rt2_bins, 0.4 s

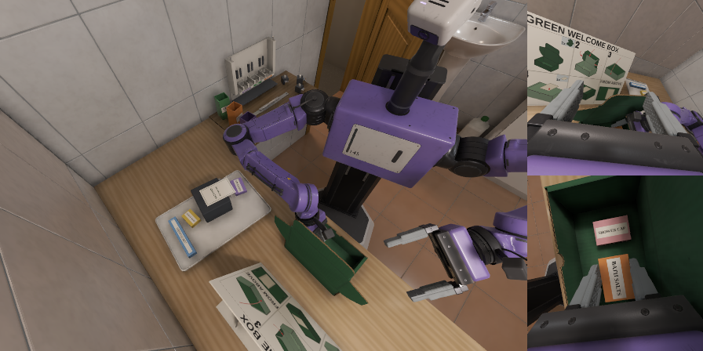R 448 -64 77, 14 40 -91, 94 -33 0, 45. L 521 98 350, 60 -71 -36, -61 -70 37, 94. Base. Camera 740 -88 844, -49 -27 -83, -46 89 -2

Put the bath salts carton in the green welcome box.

0 128 127 105 128 128 128 155 128 128 128 128 128 128 0 128 128 128
